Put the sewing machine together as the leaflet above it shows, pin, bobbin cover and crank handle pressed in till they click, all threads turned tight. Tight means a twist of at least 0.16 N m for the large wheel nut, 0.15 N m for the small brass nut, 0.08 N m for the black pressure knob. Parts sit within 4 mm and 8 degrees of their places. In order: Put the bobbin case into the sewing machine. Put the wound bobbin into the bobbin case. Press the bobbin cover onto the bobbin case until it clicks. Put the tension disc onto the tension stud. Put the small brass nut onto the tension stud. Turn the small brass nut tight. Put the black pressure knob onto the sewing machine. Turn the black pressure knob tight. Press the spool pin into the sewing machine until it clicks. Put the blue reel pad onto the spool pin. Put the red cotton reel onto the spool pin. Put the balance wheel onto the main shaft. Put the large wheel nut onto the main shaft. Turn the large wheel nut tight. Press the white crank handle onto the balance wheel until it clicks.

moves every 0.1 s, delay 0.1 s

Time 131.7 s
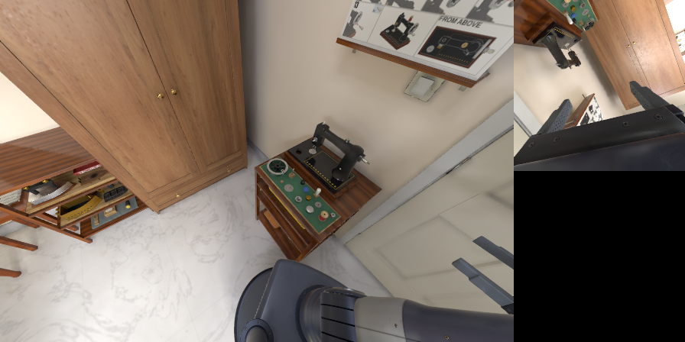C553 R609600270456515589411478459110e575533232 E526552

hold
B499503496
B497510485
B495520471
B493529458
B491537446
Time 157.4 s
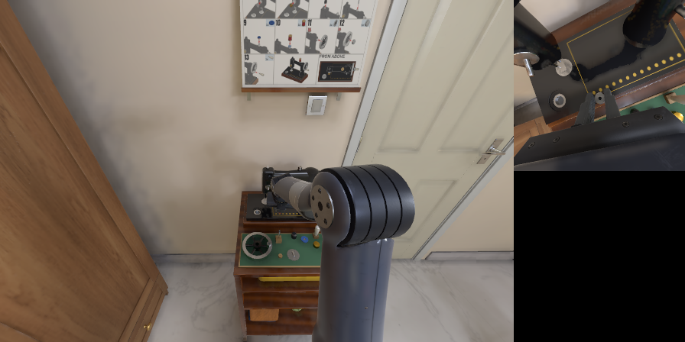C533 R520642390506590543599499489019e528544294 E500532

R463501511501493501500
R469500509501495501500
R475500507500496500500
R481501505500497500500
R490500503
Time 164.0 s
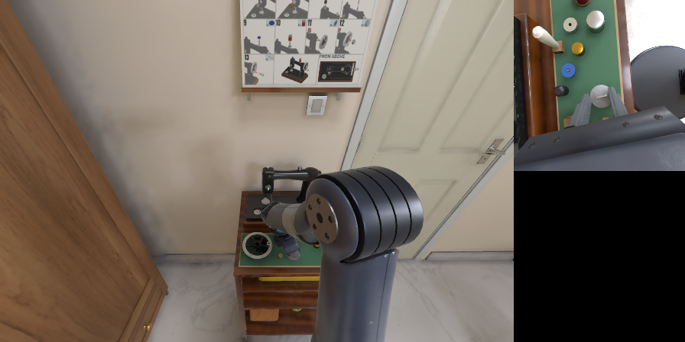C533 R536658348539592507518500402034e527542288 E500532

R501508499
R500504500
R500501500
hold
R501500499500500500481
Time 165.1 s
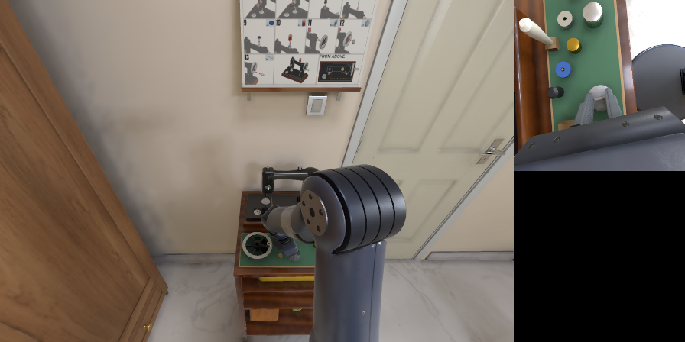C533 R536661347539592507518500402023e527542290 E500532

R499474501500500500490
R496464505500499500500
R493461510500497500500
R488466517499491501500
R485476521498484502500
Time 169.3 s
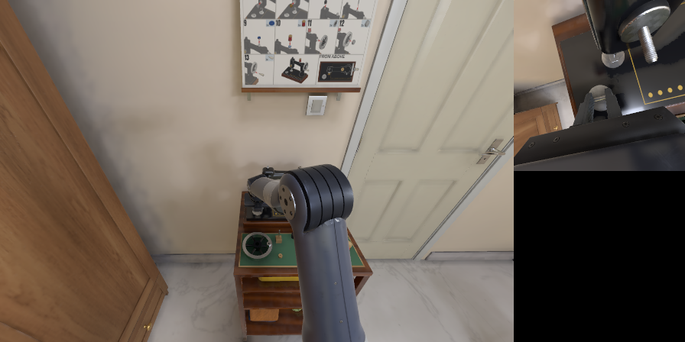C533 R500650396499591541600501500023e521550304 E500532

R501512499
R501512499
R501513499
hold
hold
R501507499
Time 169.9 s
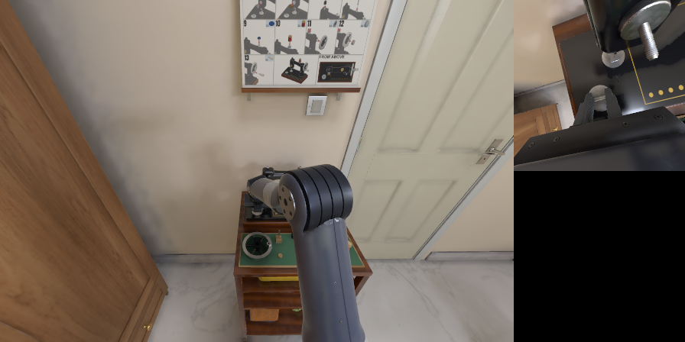C533 R500650396499591542600501500023e521550304 E500532

R501502499
R501499499
R501497499
hold
hold
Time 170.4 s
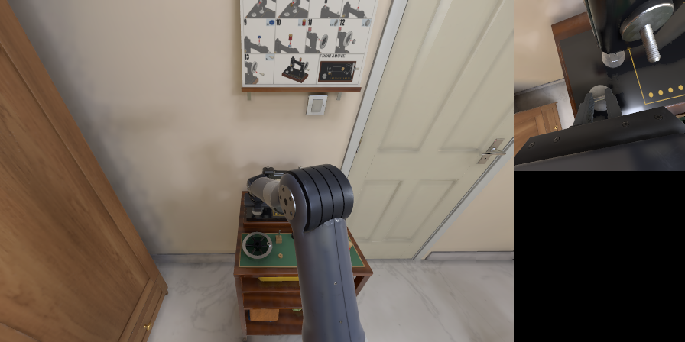C533 R500650396499592540600501500023e521550303 E500532

R501498499
R501499499500500500510
hold
R501500499
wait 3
R501488492
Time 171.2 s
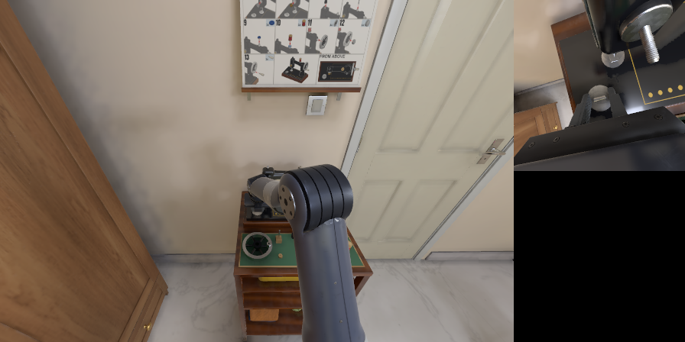C533 R500650396500592540600501500033e521550304 E500532

R501477483500500500507
R502473469
R506479458
R523486458497499498500
R540494466493497495500
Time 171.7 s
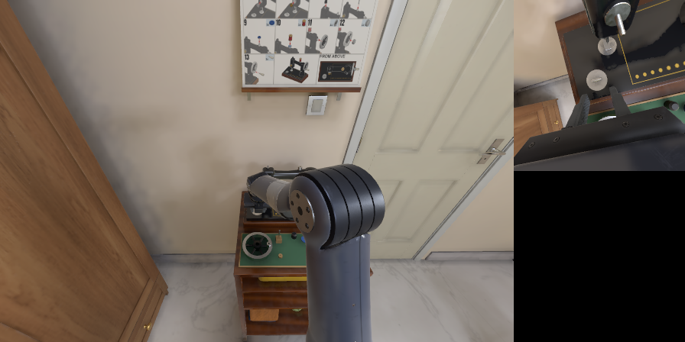C533 R502640382500592540600500500040e526541287 E500532

R553501476490496494500
R558505484490496495500
R560507487490496496500
R560507487489497497500
R560507487489497498500
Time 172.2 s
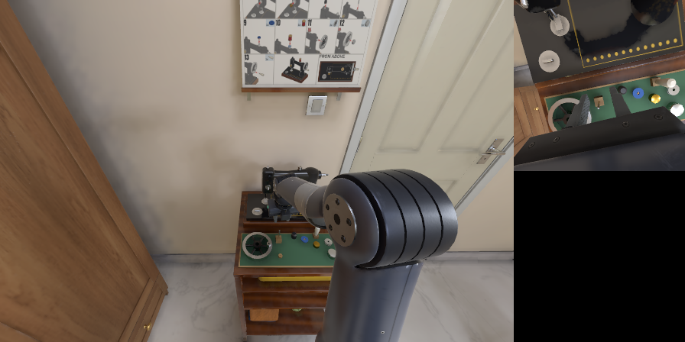C533 R531641370505597524599493508040e534540284 E500532

R559507488490497499500
R560506488490497500500
R557506488490497501500
R552509488491496503500
R544513490492495503500
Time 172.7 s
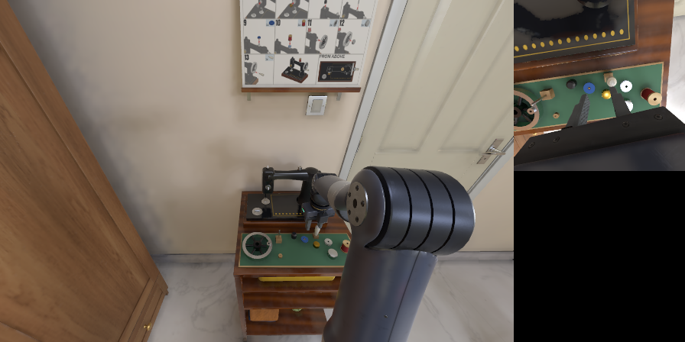C533 R561644363503600506599496516040e544542289 E500532

R533520493495497502500
R521526496498501500500
R509525498
R503521499
R501512500500501500500
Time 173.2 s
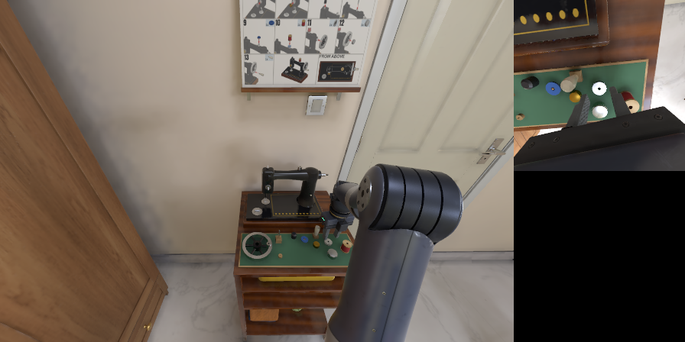C533 R574656360500600500598500518040e551546297 E500532

hold
hold
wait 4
R499499499
hold
R499500500
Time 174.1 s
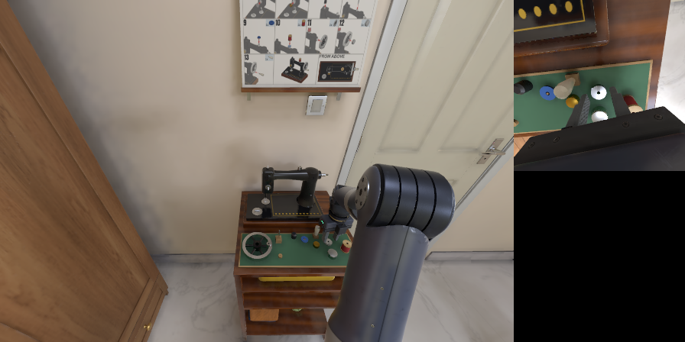C533 R574658360500600500599500517040e551547298 E500532

R500500500
hold
hold
R500505499
R500511499
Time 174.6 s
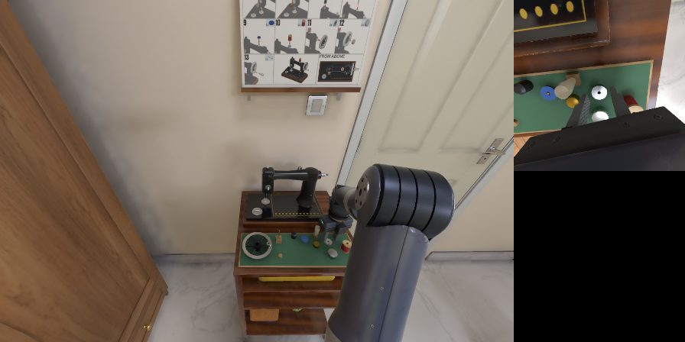C533 R573659361500600500599500517040e551547298 E500532

R500512500
R500508500
R500504499
R500501499
hold
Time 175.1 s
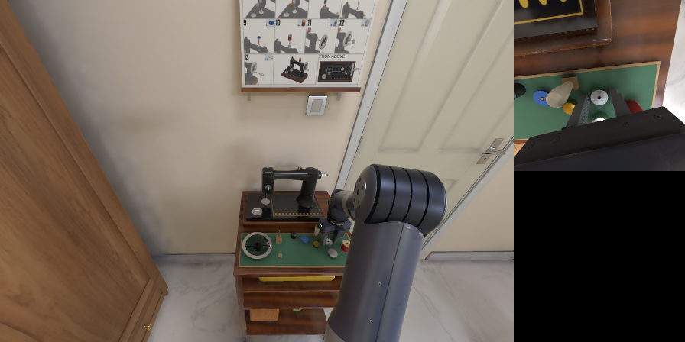C533 R573663360500600500599500517040e552548300 E500532

R500500500500500500483
hold
hold
hold
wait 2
R499487499500499500490
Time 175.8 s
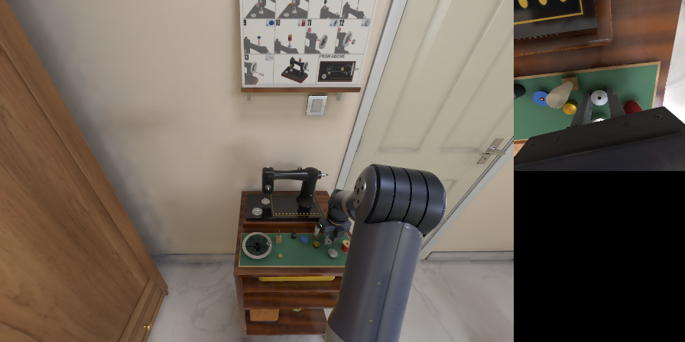C533 R573663361500600500599500517029e552548300 E500532

R498473499
R492461501500498500500
R486458503501498500500
R485467504507505499500
R486478506514514498500
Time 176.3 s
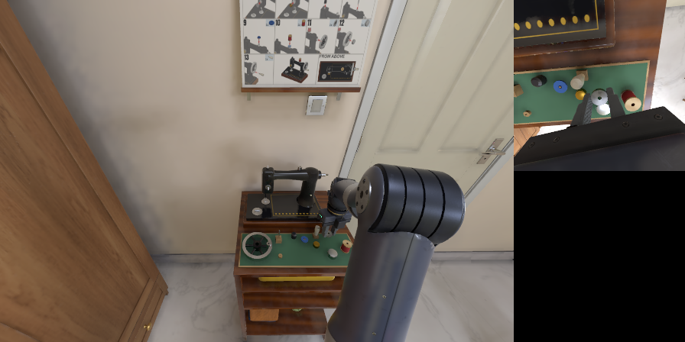C533 R569646362501600502598499519029e546543290 E500532

R486484507518519498500
R484486508520521500500
R480485509522521503500
R476484510522520505500
R474483510523519508500
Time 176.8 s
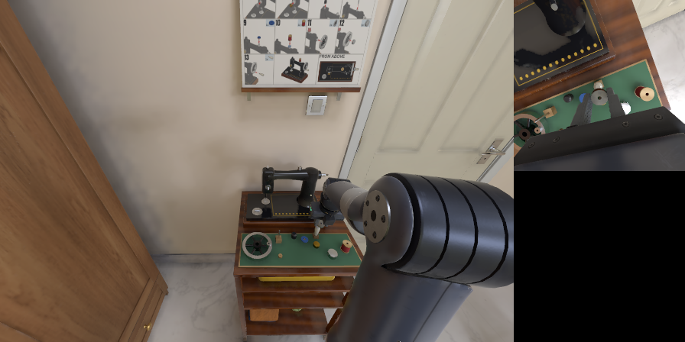C533 R560638366508593535598499481029e539537274 E500532

R473483510523517511500
R473483510523516513500
R473483510522515515500
R475485509521513517500
R477486509521512518500
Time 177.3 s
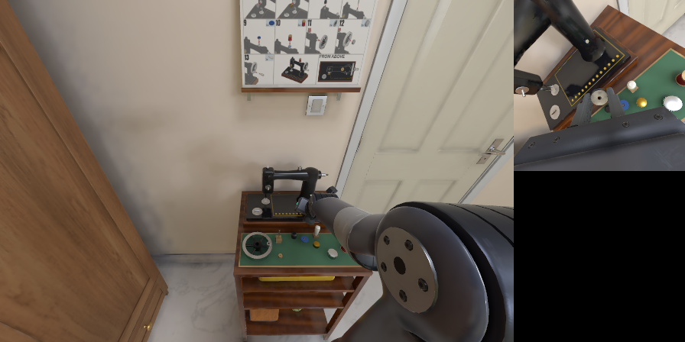C533 R545629372506573569585533458029e536536264 E500532

R479488509520511519500
R481490508518509519500
R481491508518508521500
R480492509519507523500
R474494514519506523500
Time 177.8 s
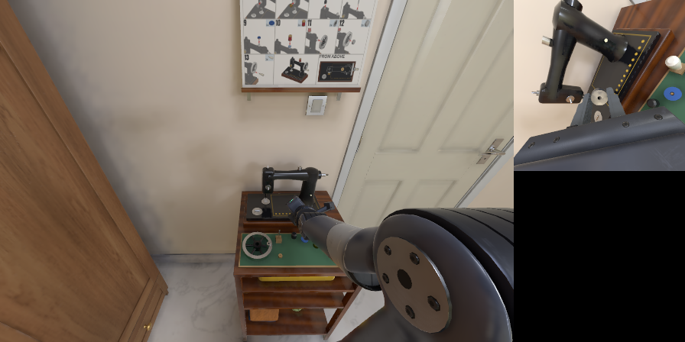C533 R535623377499544590556575464029e536536267 E500532

R467495519518506523500
R468498520516506522500
R474501518515505520500
R480503516514504517500
R484504514512503515500
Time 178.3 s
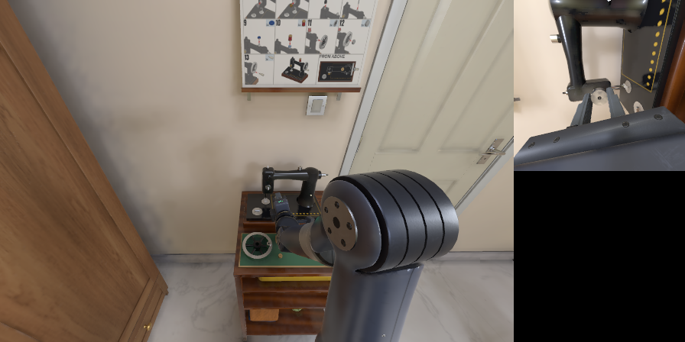C533 R519623387498514599518598487029e528542289 E500532

R488503510509501512500
R491503508507501510500
R495501504504501506500
R498500501502500502500
hold
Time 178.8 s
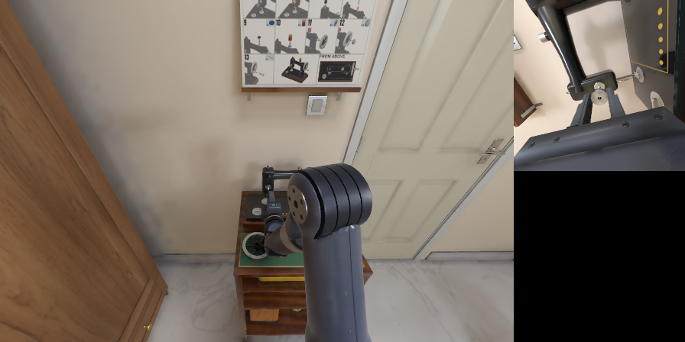C533 R514624391500500600500600500029e524547299 E500532

hold
hold
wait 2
R502499500
hold
hold
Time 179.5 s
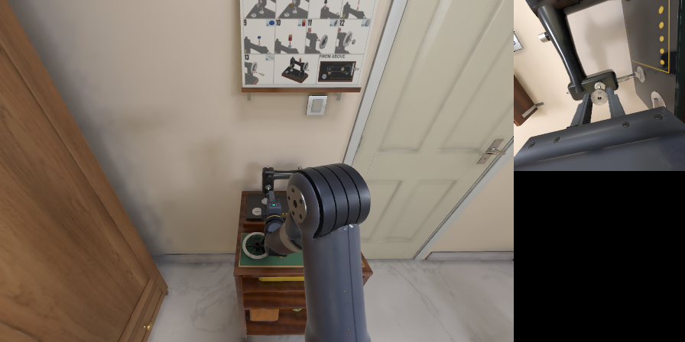C533 R514624392500500600500600500029e524547299 E500532

hold
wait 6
R500499502
R499499504
R499500504500501500500
R499500504
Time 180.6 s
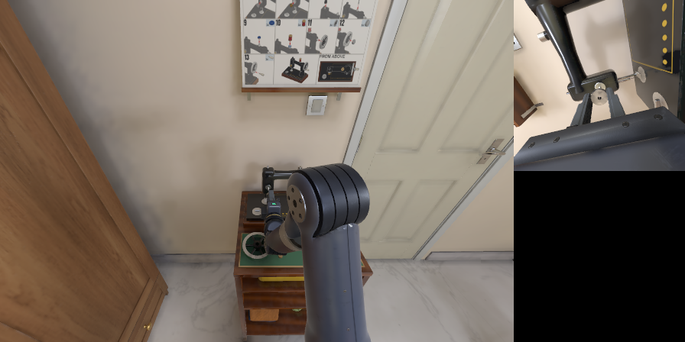C533 R514624393500500600500600500029e524547300 E500532

R499499504
R499499504
R499499504
R500499505
R500499505
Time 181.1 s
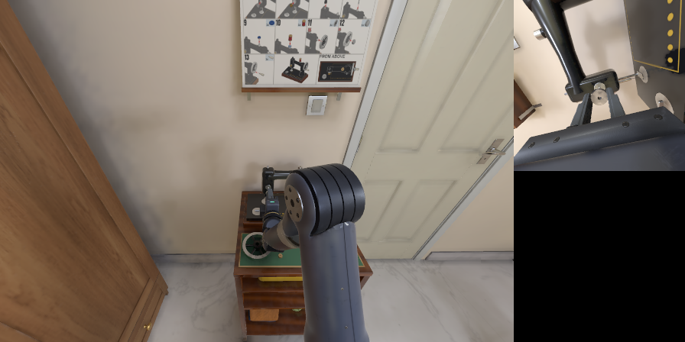C533 R513624396501500600500600500029e523548301 E500532

R500499504
R499499504
R500499504
R500499505
R501499505
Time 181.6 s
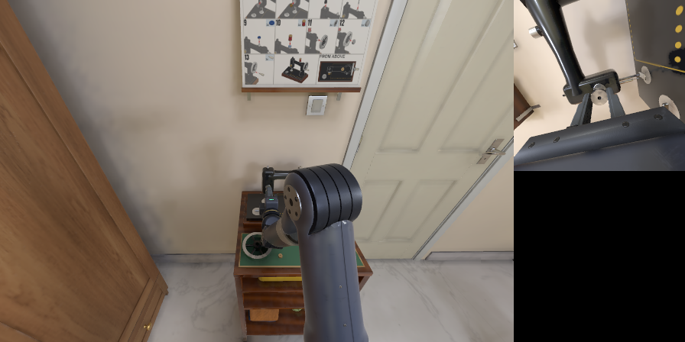C533 R513624399501500600500600500029e523549302 E500532

R500499504
R500499504
R500500504
R501500505
R501499505
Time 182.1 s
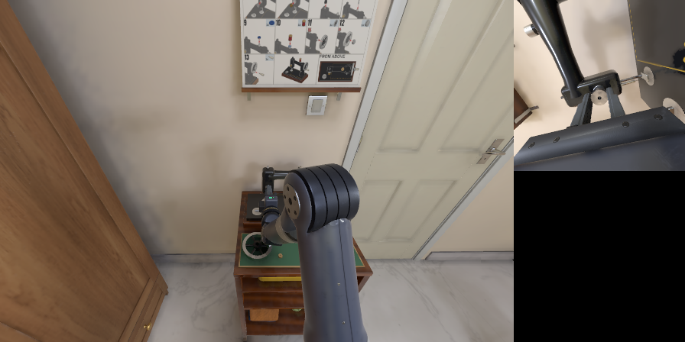C533 R513624402501500600500600500029e523550303 E500532

R501499504
R501499504
R500499504
R500499505
R501499504
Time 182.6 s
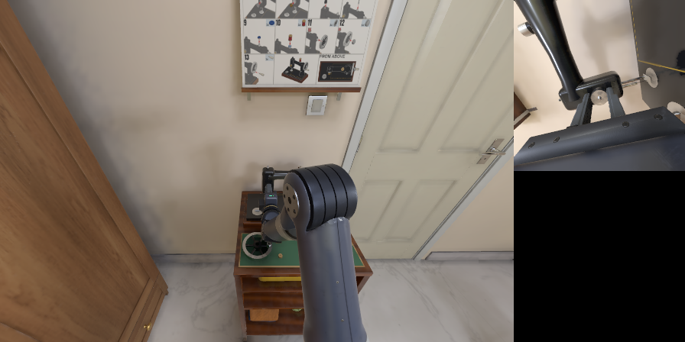C533 R513624404501500600500600500029e523550304 E500532

hold
hold
R501500500500501500511
hold
R500499500
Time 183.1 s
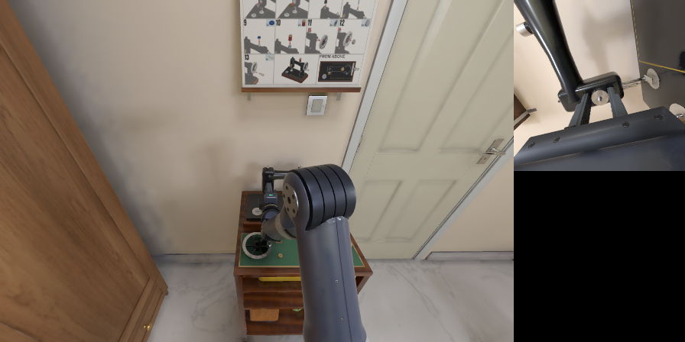C533 R513624405501500600500600500040e523551305 E500532

hold
hold
hold
R501500497
R501499485
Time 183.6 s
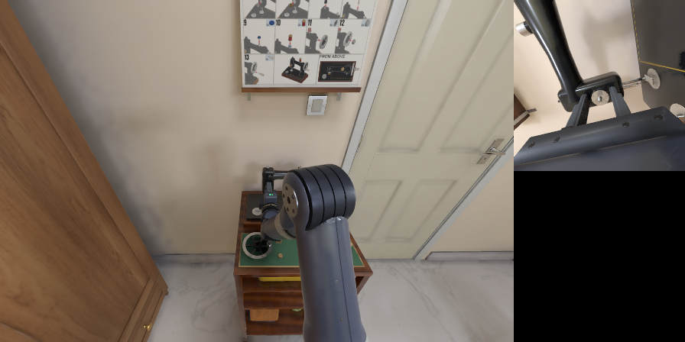C533 R513624405501500600500600500040e523550305 E500532

R502497474498499499495
R504495472491496494500
R507496474483492488500
R514498472479489484500
R521501470478489482500
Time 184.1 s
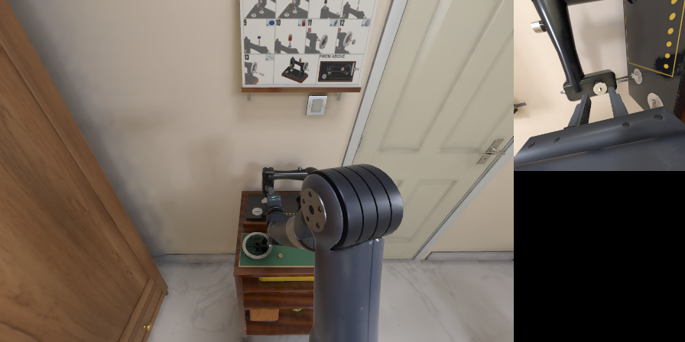C533 R516623391492522597517597480035e530541286 E500532

R523505474479491479500
R521509481481492477500
R520512486482491476500
R520512487482490476500
R521513486482488476500
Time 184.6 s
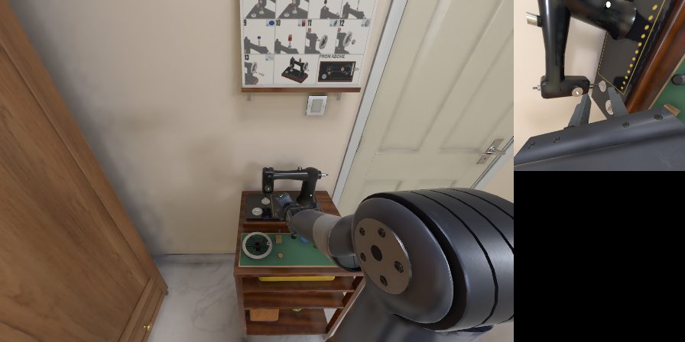C533 R527627380494558581559568456035e535536270 E500532

R522514486481487478500
R525515485480486480500
R527517484480484481500
R527517482479483483500
R527517482479482485500
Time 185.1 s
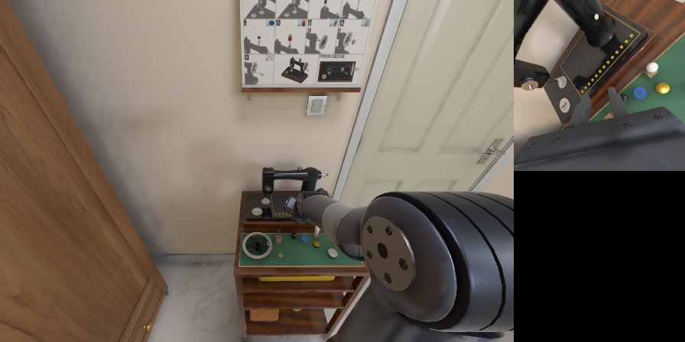C533 R540636371501584554589524461035e537537271 E500532

R528517482478481487500
R527517482478480489500
R525515483478478493500
R522513484478478496500
R516511487480478498500
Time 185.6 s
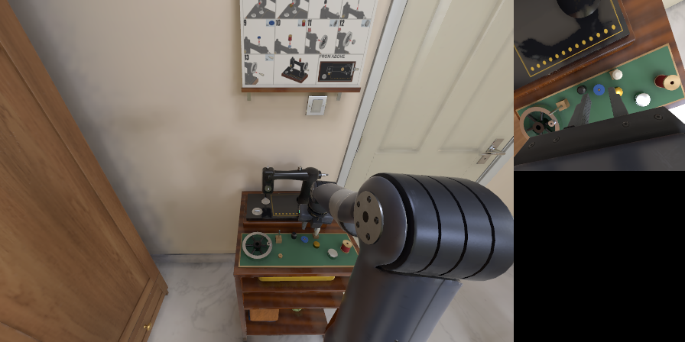C533 R553644362502599516600499495035e540539283 E500532

R511510490484481500500
R512515491490489500500
R514522492496498500500
R509524494
R504520497
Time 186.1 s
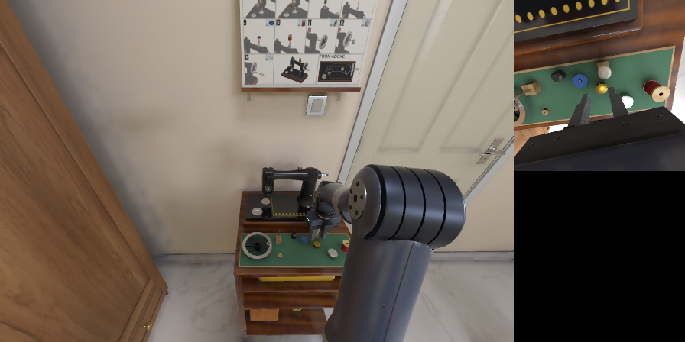C533 R559654357500600500599500512035e544543292 E500532

R502511499500501500500
R501502500
hold
hold
hold
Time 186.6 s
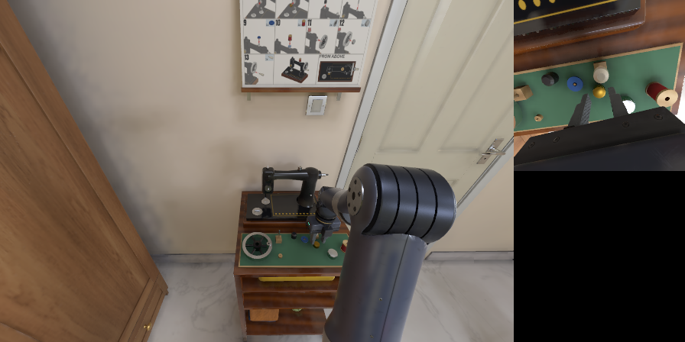C533 R560657357500600500599500511035e545544293 E500532

hold
hold
R499500500
hold
hold
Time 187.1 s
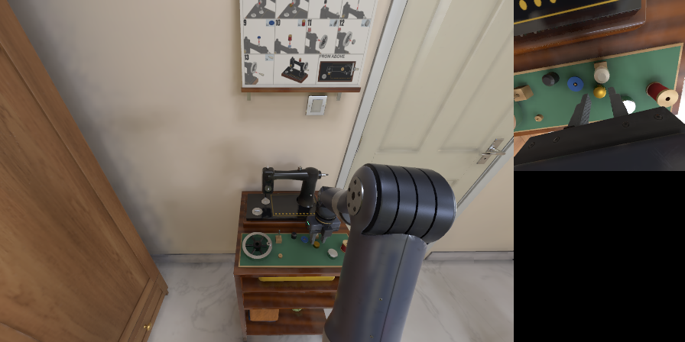C533 R560657357500600500599500511035e545544294 E500532

hold
hold
hold
hold
R501507499
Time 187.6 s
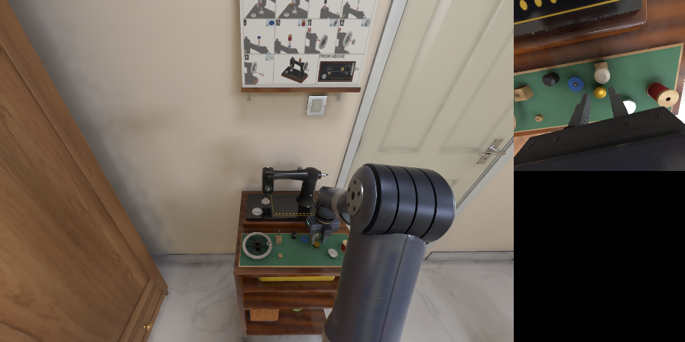C533 R560657357500600500599500511035e545544294 E500532

R501513498
R500513498
R500509499
R500505500
hold
